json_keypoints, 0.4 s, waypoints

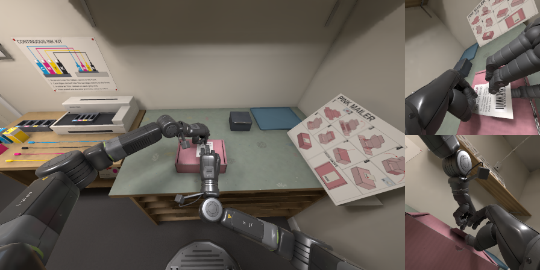R 458 -15 111, 89 -2 -46, 46 0 89, 21, tips 15 27 124, 23 63 126, 7 63 125, -10 40 65, -21 39 59. L 544 -16 89, 14 -24 -96, -46 84 -27, 0, tips 21 -44 80, 17 -47 124, 6 -44 75, -10 -41 66, -22 -39 59. Base. Head -1 42. Camera 97 0 577, 72 -1 -70, -1 -100 0
{"right": {"points": [351.1, -12.8, 165.3, 448.5, -15.3, 92.4, 467.1, -15.4, 128.7], "thumb": [15.0, 27.2, 124.5], "index": [23.3, 62.6, 125.7], "middle": [6.5, 63.4, 125.0], "ring": [-9.8, 40.3, 65.4], "little": [-21.2, 39.0, 59.1]}, "left": {"points": [528.0, 12.6, 204.3, 539.7, -7.2, 86.1, 549.0, -24.0, 91.6], "thumb": [21.0, -44.2, 80.5], "index": [17.3, -46.9, 124.2], "middle": [5.9, -43.8, 74.7], "ring": [-9.9, -40.6, 66.1], "little": [-22.5, -39.2, 59.4]}, "base": [0.0, 0.0, 0.000], "head": [-0.009, 0.726]}

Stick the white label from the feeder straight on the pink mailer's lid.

{"right": {"points": [353.0, -13.2, 165.0, 450.7, -15.7, 92.6, 468.6, -15.8, 127.4], "thumb": [15.1, 29.0, 124.5], "index": [23.3, 61.7, 124.8], "middle": [6.5, 62.7, 125.0], "ring": [-9.8, 40.6, 65.7], "little": [-20.9, 39.2, 59.2]}, "left": {"points": [527.9, 12.0, 195.6, 538.6, -6.4, 77.1, 547.9, -23.4, 82.2], "thumb": [21.4, -44.5, 80.7], "index": [16.3, -51.9, 126.2], "middle": [5.8, -43.8, 74.7], "ring": [-9.9, -40.6, 66.0], "little": [-22.4, -39.2, 59.3]}, "head": [-0.011, 0.725]}
